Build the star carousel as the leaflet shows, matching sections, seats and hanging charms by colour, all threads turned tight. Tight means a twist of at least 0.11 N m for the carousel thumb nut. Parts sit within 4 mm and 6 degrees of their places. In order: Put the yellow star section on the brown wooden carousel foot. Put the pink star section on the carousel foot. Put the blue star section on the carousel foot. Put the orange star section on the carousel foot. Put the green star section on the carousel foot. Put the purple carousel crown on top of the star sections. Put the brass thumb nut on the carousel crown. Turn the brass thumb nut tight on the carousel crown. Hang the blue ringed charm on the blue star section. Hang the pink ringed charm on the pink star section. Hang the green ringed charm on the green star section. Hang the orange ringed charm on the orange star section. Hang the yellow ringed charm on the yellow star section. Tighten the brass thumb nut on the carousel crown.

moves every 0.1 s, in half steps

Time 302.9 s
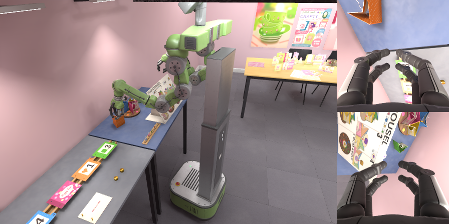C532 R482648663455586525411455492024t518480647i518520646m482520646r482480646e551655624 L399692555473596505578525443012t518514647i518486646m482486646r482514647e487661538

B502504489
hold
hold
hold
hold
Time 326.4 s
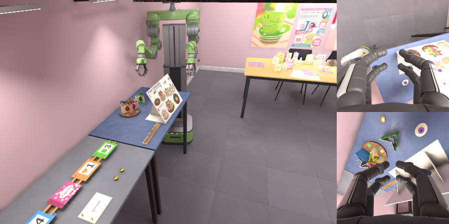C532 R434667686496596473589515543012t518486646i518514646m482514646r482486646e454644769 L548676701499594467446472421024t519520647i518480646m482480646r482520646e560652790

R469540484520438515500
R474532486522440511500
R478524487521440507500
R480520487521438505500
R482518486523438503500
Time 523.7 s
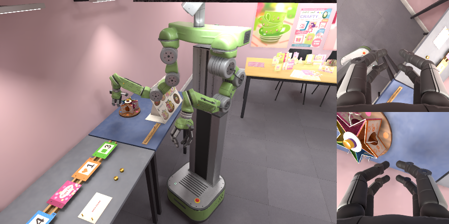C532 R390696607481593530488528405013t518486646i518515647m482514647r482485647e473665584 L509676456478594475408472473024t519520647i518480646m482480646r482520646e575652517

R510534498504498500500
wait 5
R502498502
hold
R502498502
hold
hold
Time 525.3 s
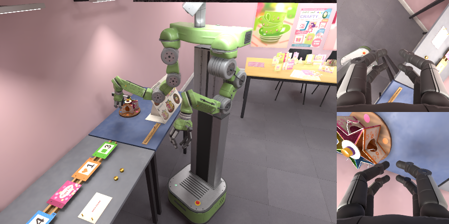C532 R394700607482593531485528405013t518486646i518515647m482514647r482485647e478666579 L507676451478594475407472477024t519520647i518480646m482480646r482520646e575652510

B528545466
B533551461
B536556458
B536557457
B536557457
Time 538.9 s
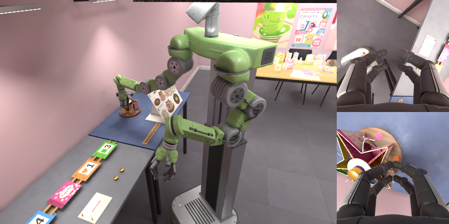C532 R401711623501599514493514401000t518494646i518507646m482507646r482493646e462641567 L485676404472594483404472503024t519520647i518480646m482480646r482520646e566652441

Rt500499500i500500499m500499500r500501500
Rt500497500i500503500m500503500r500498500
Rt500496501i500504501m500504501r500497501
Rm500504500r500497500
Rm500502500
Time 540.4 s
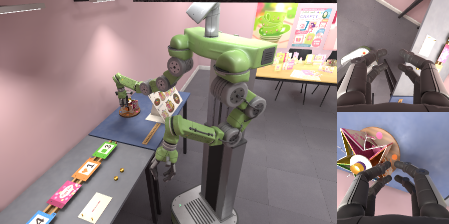C532 R401706621500599515500515401005t518489647i518511647m482511646r482489647e462643566 L485676404472594483404472503024t519520647i518480646m482480646r482520646e566652441

R498482482505434496500
R499486479506426494500
R500490481508426491500
R500494483509426490500
R500498483509426489500
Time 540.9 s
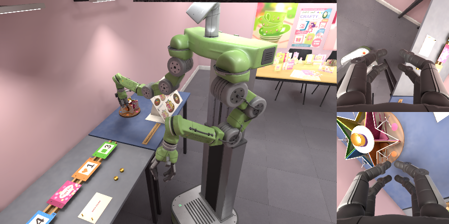C532 R400704616496598520561518423005t518489647i518511647m482511646r482490647e466647561 L485676404472594483404472503024t519520647i518480646m482480646r482520646e566652441

R501502485507426485500
R504506486506426481500
R505510490507428478500
R506516492505432479500
R506522494503438478500
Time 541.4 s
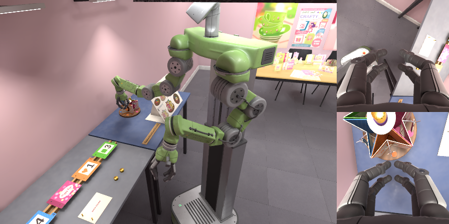C532 R400707614499597523597506475005t518489647i518511647m482511646r482490647e466648558 L485676404472594483404472503024t519520647i518480646m482480646r482520646e566652441

R508532497502454482500
R506540500501474489500
R504546501501488496500
R503542501
R503530501501500502500
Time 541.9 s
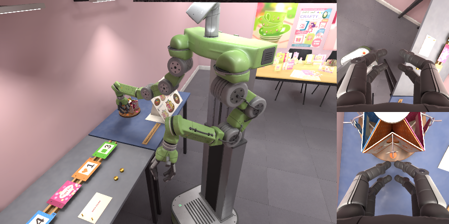C532 R401718614503597524600499493005t518489647i518511647m482511646r482490647e465648558 L485676404472594483404472503024t519520647i518480646m482480646r482520646e566652441

hold
hold
R504498499
hold
R505498502t500505500i500495500m500495500r500506500
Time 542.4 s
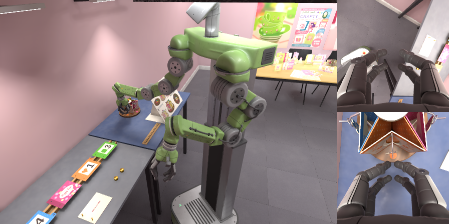C532 R401719614502597524600500493005t518489647i518511647m482511646r482490647e465648558 L485676404472594483404472503024t519520647i518480646m482480646r482520646e566652441

R506498513
R507498519t500505500i500494500
R504498518t500501500i500497499r500503499
R503498514t500505498i500492496m500493497r500508496
R504498511i500493497r500507497
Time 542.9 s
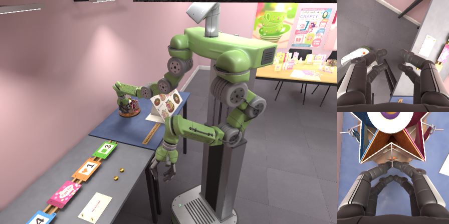C532 R402719618502597524600500493000t518493647i518506647m482507647r482495647e464647560 L485676404472594483404472503024t519520647i518480646m482480646r482520646e566652441

R505496509
Rm500494498
R503498497
R502498493t500506497i500491496m500491496r500510496
R501498491
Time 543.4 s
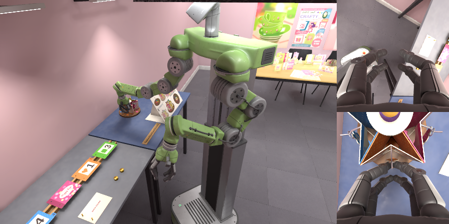C532 R402719618502597524600500493000t518494646i518506647m482507647r482495647e464647561 L485676404472594483404472503024t519520647i518480646m482480646r482520646e566652441

R501498491
R502498487
R501496478i500491496
R501496478
R502498487
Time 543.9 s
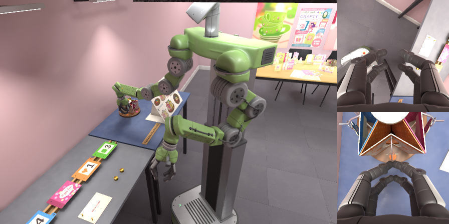C532 R401719615502597524600500493000t518494646i518506647m482507647r482495647e465648558 L485676404472594483404472503024t519520647i518480646m482480646r482520646e566652441

hold
hold
hold
R514506466495506523500t500505498i500492496m500493497r500508496
R525512430490510544500t500499499i500499498m500499498r500500498
R541516403495512546500t500493500i500507500m500506500r500492500
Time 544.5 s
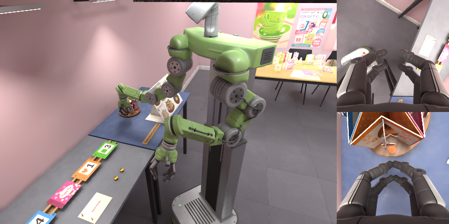C532 R403721608489597521598513489000t518494646i518506646m482507646r482495647e475657552 L485676404472594483404472503024t519520647i518480646m482480646r482520646e566652441

R549510396509514531500t500491500i500509500m500508500r500490500
R567516399523518507500
R585514414539520484500
R597512433552522472500t500499500
R603508448558522465500
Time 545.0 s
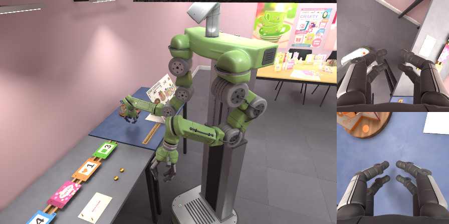C532 R421724586490588546596521480014t518485646i518515646m482515647r482485647e500669532 L486676404472594483404472503024t519520647i518480646m482480646r482520646e566652441

R607508455561520462500t500501500
R609504460563520461500r500501500
R607504465562518466500
R593502470553516471500
R581502476547512476500
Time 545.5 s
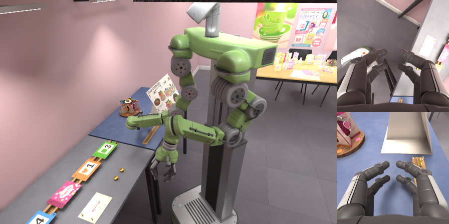C532 R448724577522552582595505471013t518486646i518515646m482515647r482486647e508671526 L485676404472594483404472503024t519520647i518480646m482480646r482520646e566652441

R569502480540510480500m500499500
R564504482536508481500
R560502484534508482500
R550502487529508486500
R528502495
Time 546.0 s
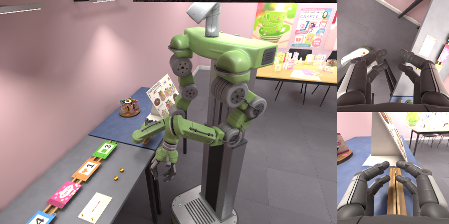C532 R464724573534520592594500465013t518486646i518515646m482514647r482486647e508672525 L485676404472594483404472503024t519520647i518480646m482480646r482520646e566652441

R508500499
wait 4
R503500501
hold
hold
hold
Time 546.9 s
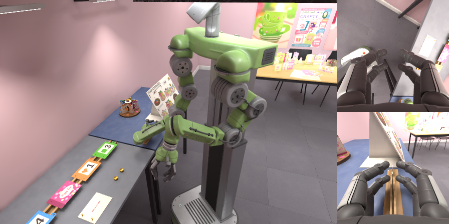C532 R465724573535518592593500464013t518486646i518515646m482514647r482486647e507672525 L485676404472594483404472503024t519520647i518480646m482480646r482520646e566652441

R503508509
R506514517
R509514520501500497500
R508512518
R509508520
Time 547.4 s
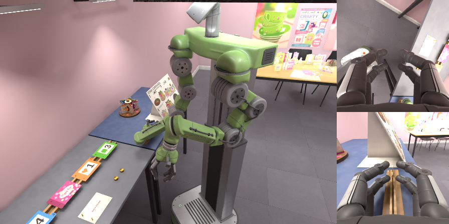C532 R466727576536517592593499464013t518486646i518515646m482514647r482486647e507673525 L485676404472594483404472503024t519520647i518480646m482480646r482520646e566652441

R509504520
R508502518
R508502516
R506500511
R504500505
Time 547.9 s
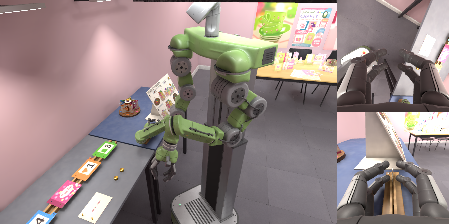C532 R468728581536517592593499464013t518486646i518515646m482514647r482486647e509673526 L485676404472594483404472503024t519520647i518480646m482480646r482520646e566652441

hold
hold
Rt500502500i500498500m500497500r500503500
Rt500505500i500495500m500495500r500505500
Rr500505500
Rt500505500i500495500m500495500r500505500
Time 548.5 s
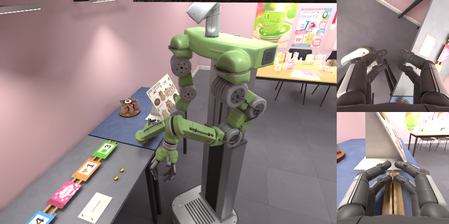C532 R468728581536517592593499464005t518490646i518511647m482510647r482490647e509673526 L485676404472594483404472503024t519520647i518480646m482480646r482520646e566652441

Rt500505500i500495500m500495500r500505500
Rt500505500i500495500m500495500r500505500
Ri500495500m500496500
Rt500502499i500497498m500496498r500505498
Rt500502498i500496497m500495497r500506497
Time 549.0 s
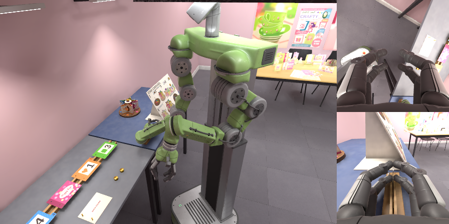C532 R468728581536517592593499464000t518494647i518507647m482507647r482493647e509673526 L485676404472594483404472503024t519520647i518480646m482480646r482520646e566652441

hold
hold
hold
Rm500495498
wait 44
R500474500498500501500
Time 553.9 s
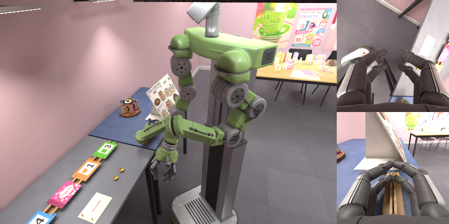C532 R468728581536517592593499464000t518494646i518507646m482507647r482493647e509673526 L485676404472594483404472503024t519520647i518480646m482480646r482520646e566652441

R493450504494500502500
R469438519480498503500
R442434535465498502500
R420428544452496502500
R411426550448494503500
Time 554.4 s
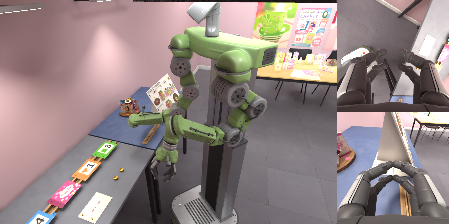C532 R455712588533543584594491467000t518494646i518507646m482507647r482493647e510670527 L486676404472594483404472503024t519520647i518480646m482480646r482520646e566652441

R408424553446490504500
R413426553446488504500
R420428549449488505500
R428436544455488505500
R441448537463488504500
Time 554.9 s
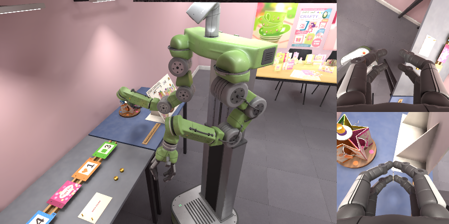C532 R433695600525576560597483482000t518494646i518507646m482507647r482493647e491661535 L485676404472594483404472503024t519520647i518480646m482480646r482520646e566652441

R455460530472488503500
R476476517482492502500
hold
R504496499
hold
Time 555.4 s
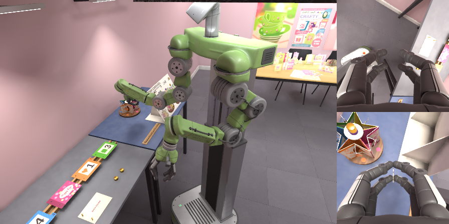C532 R428692603521582552598482488000t518494646i518507646m482507647r482493647e484656540 L485676404472594483404472503024t519520647i518480646m482480646r482520646e566652441

hold
hold
B500499500
B495493500
B487481499
B478467498
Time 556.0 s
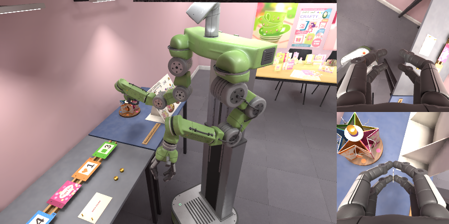C532 R429691605521582553598482488000t518494646i518507646m482507647r482493647e485656544 L485677406472595484404472503024t519520647i518480646m482480646r482520646e567652445

B472457497
B469452497
B470454497
B475461498
B483474499
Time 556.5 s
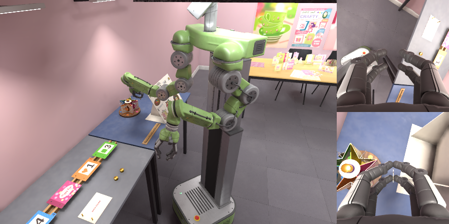C532 R433692637522583552598482487000t518494646i518507646m482507647r482493647e488656571 L488675437472594483404472504024t519520647i518480646m482480646r482520646e569652471

B492488499
hold
hold
hold
hold
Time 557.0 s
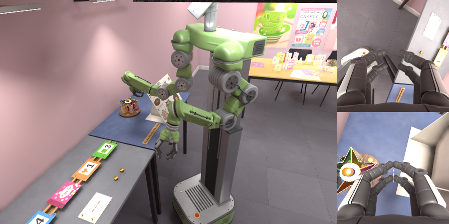C532 R434691636522582553598483487000t518494646i518507646m482507647r482493647e489656574 L488677436472595484404472504024t519520647i518480646m482480646r482520646e570652475

hold
hold
hold
hold
hold
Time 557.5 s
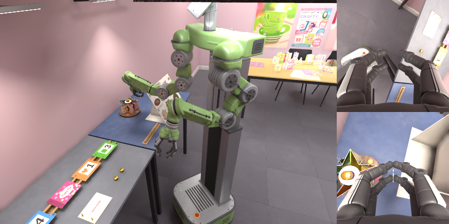C532 R434692639522582552598482487000t518494646i518507646m482507647r482493647e489656575 L488676439472594483404472504024t519520647i518480646m482480646r482520646e570652475

hold
hold
hold
hold
hold
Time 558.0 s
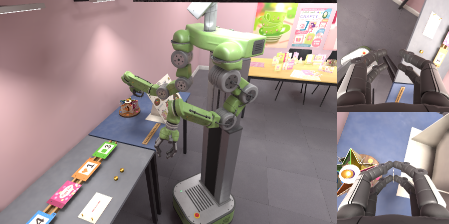C532 R434692638522582552598482487000t518494646i518507646m482507647r482493647e489656574 L488676438472594484404472504024t519520647i518480646m482480646r482520646e570652475

hold
hold
R499466515482480496500
R494438532464460494500
R488442545454450495500
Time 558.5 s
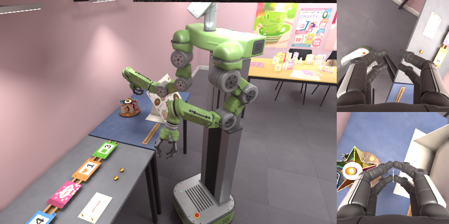C532 R433686641518588545598479502000t518494646i518507646m482507647r482493647e487652578 L488676438472594484404472504024t519520647i518480646m482480646r482520646e570652475

R483476547454448497500
R474510547458444500500
R471536544461444503500
R477548536467450503500
R480550526474460505500
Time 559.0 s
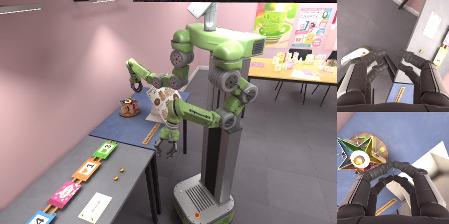C532 R426689651505599514584488552000t518494646i518507646m482507647r482493647e481643593 L488676439472594484404472504024t519520647i518480646m482480646r482520646e570652475

R484552521479466507500
R487552517482468509500
R489552517484468508500
R489550517486470507500
R491532512491482505500
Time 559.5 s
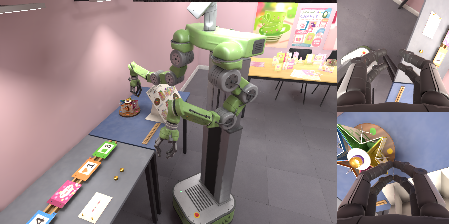C532 R421703656498600497566503575000t518494646i518507646m482507647r482493647e477641603 L488676438472594484404472504024t519520647i518480646m482480646r482520646e570652475

R497512503497494503500
hold
hold
hold
hold
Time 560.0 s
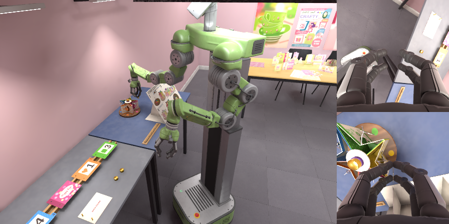C532 R421704656497600496564505577000t518494646i518507646m482507647r482493647e477641604 L488676438472594484404472504024t519520647i518480646m482480646r482520646e570652475

hold
hold
R496508506
R491518510500502500500
R488520508
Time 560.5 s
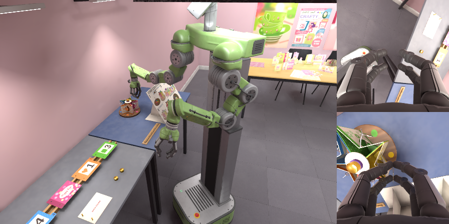C532 R420706658497600496564505577000t518494646i518507646m482507647r482493647e476640605 L488676438472594484404472504024t519520647i518480646m482480646r482520646e570652475

R489516504
R491512499
R494508494
R494506489501502502500
R496504489
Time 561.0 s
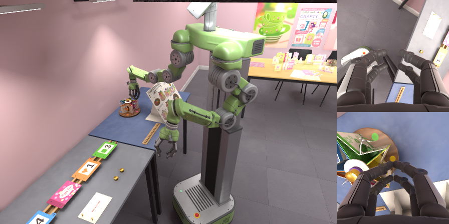C532 R416710658497600496565506576000t518494646i518507646m482507647r482493647e474640606 L488676438472594484404472504024t519520647i518480646m482480646r482520646e570652475

R499504492
hold
R502498499
hold
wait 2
R504496499
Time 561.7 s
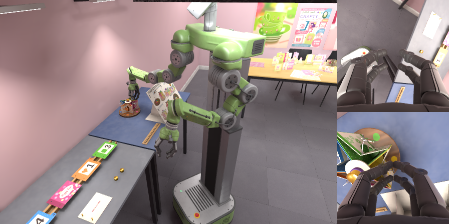C532 R416711657496600496565506576000t518494646i518507646m482507647r482493647e473640606 L488676439472594484404472504024t519520647i518480646m482480646r482520646e570652475

hold
R504496499
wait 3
R504498499t500501499i500497499m500496498r500504498
Rt500499500i500499500m500499499r500501499
Rt500496501i500503501m500502500r500497500
Rt500496501m500503500r500496500
Ri500503501m500503500r500496500
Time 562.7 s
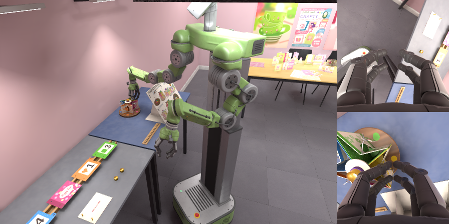C532 R416710657496600496565506576002t518491646i518509646m482509647r482492647e474641605 L488676438472594484404472504024t519520647i518480646m482480646r482520646e570652475

hold
Ri500501500m500501500r500497500
R504498499
R504496501r500497501
hold
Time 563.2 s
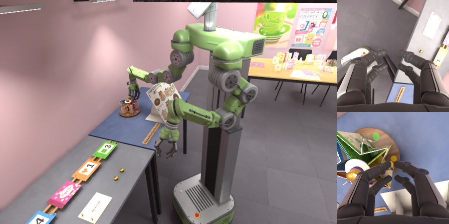C532 R416710657496600496565506576005t518490647i518510647m482511647r482489646e474641605 L488676439472594484404472504024t519520647i518480646m482480646r482520646e570652475

R504494501
R504490501r500499500
R505484502r500501500
R506478506
R509476507500514500500
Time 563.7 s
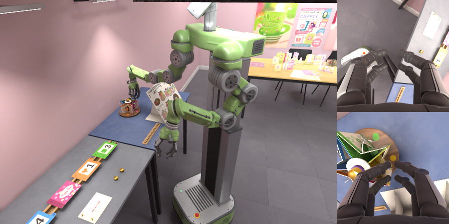C532 R417708658496600496565506576005t518490647i518510647m482511647r482488647e474640606 L488676438472594484404472504024t519520647i518480646m482480646r482520646e570652475

R508480510503540501500
R506484511503562503500
R505484509501570504500
R505484509499574504500
R505486509499574504500
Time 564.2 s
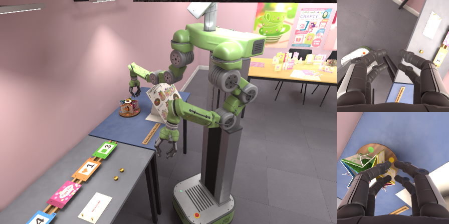C532 R418703661493600500593507535005t518490647i518510647m482511647r482489647e476642605 L488676438472594484404472504024t519520647i518480646m482480646r482520646e570652475

R505488507498574505500
R505488507498574505500
R506490506498574505500
R506490506496574506500
R506492506495574504500
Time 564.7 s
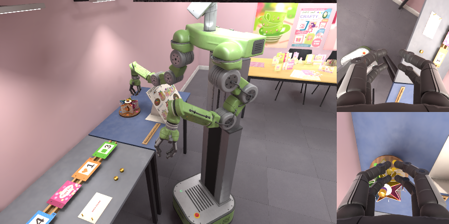C532 R418701663489599503595511470005t518490647i518510647m482511647r482489647e478645604 L488676438472594484404472504024t519520647i518480646m482480646r482520646e570652475

R506492506495574504500
R506492504493574505500
R506494504493574505500
R506494504493574505500
R506494504493572505500
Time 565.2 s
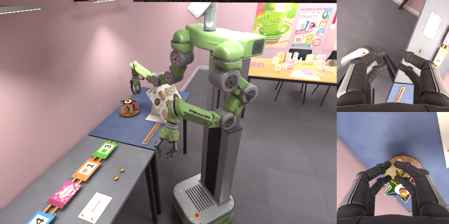C532 R419700664489599505556511418005t518490647i518510647m482511647r482489647e479646605 L488676439472594484404472504024t519520647i518480646m482480646r482520646e570652475

R505496502493558505500
hold
R502496499498508501500
hold
hold
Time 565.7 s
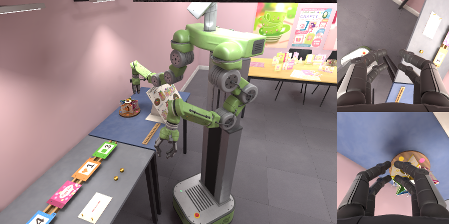C532 R420699665488599505532508406005t518490647i518510647m482511647r482489647e479646605 L488676439472594484404472504024t519520647i518480646m482480646r482520646e570652475

R504500499496528501500
R504498501492558503500
R507498502491572503500
R507498502491574503500
R506500500491574503500
